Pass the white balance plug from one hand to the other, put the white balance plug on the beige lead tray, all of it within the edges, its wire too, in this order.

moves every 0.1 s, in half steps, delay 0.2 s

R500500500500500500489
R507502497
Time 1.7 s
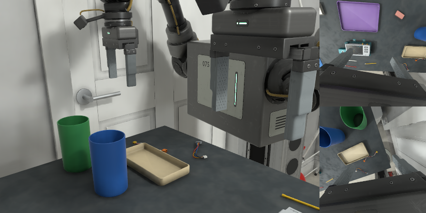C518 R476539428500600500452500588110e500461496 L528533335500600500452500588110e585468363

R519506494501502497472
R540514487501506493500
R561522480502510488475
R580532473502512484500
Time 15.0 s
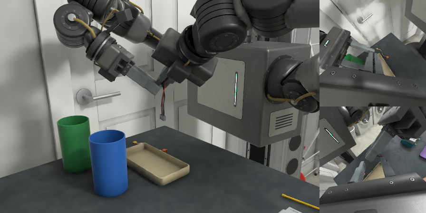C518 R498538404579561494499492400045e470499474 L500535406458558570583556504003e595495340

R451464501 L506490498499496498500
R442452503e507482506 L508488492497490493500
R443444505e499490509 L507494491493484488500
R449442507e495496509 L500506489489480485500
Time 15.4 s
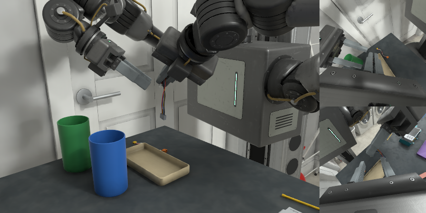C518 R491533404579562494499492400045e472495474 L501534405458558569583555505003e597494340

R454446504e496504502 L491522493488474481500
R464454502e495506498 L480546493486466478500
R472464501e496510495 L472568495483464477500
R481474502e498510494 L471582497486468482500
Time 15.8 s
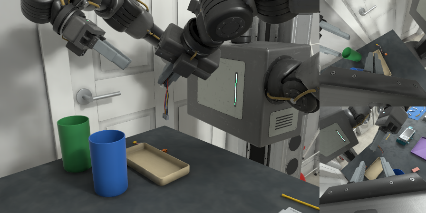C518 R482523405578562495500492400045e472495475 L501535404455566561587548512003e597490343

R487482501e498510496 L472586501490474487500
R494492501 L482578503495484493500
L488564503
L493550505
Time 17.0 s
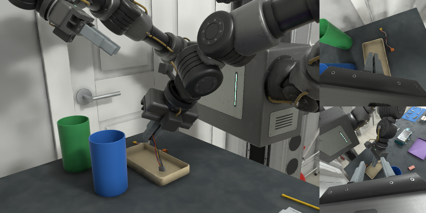C518 R477517405579562494499492400045e471497474 L491570408453577542588537530003e570488346

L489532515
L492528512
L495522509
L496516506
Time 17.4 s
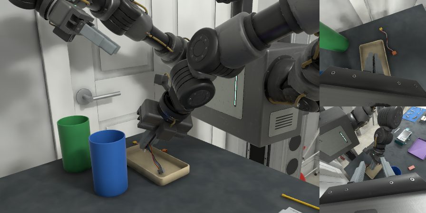C518 R477517405579562494499492400045e471497474 L488576411453577542588537530003e563491347

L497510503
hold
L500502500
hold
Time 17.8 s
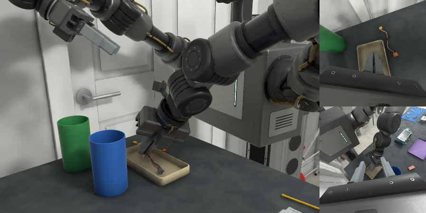C518 R477517405579562494499492400045e471497474 L488579412453577542588538530003e560492347

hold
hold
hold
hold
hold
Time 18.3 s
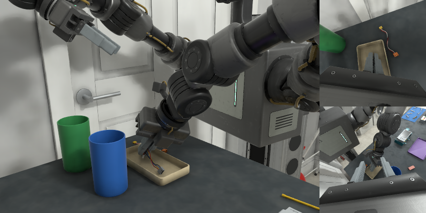C518 R477517405579562494499492400045e471497474 L488579412453577542588538530003e560492347

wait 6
L500500500500500500512
hold
hold
hold
hold
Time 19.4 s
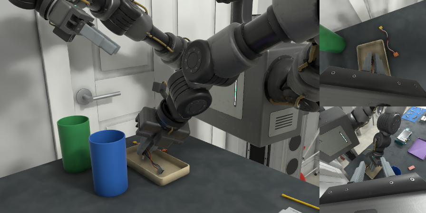C518 R477517405579562494499492400045e471497474 L488579412453577542588538530015e560492347

hold
L502496499
L504490498
L507482495500500500509e518500492
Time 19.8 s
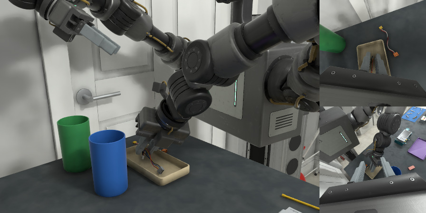C518 R477517405579562494499492400045e471497474 L488579412453577542588537530015e561492347

L510470493e529506486
L514456487e542502486
L519444483e553488492
L522434480500500500521e565478499
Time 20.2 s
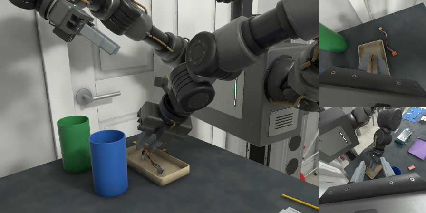C518 R477517405579562494499492400045e471497474 L489575411453577543588537530024e564492345

L527424477e571474504
L526424478e570478505
L524428479e561482505
L518446486e545488503
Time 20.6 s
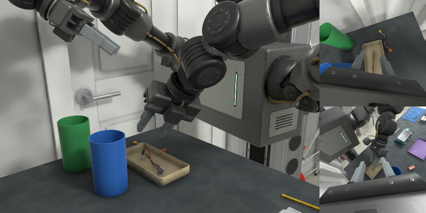C518 R477517405579562494499492400045e471497474 L494560406452577542588538530045e580488345

L513462490e532492504
L507478495e517496504
Le507500501
hold
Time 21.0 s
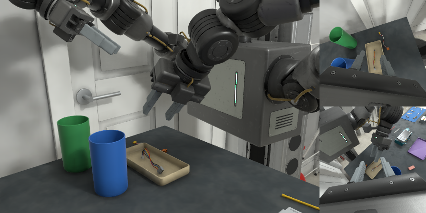C518 R477517405579562494499492400045e471497474 L497551404453577542588537530045e587486345

hold
hold
L500500500
hold
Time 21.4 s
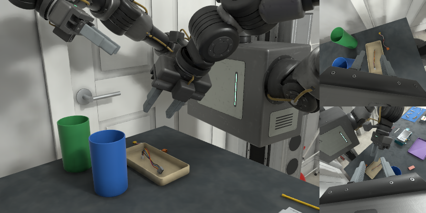C518 R477517405579562494499492400045e471497474 L497551404453577542588537530045e587486345

hold
hold
hold
hold
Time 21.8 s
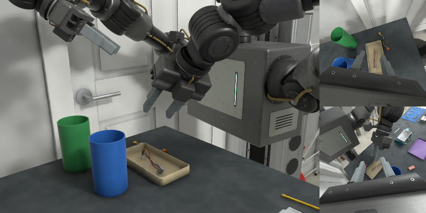C518 R477517405579562494499492400045e471497474 L497551404453577542588537530045e587486345

hold
hold
hold
hold
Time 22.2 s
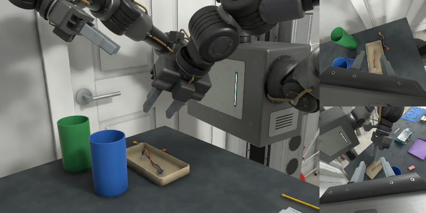C518 R477517405579562494499492400045e471497474 L497551404453577542588537530045e587486345

done
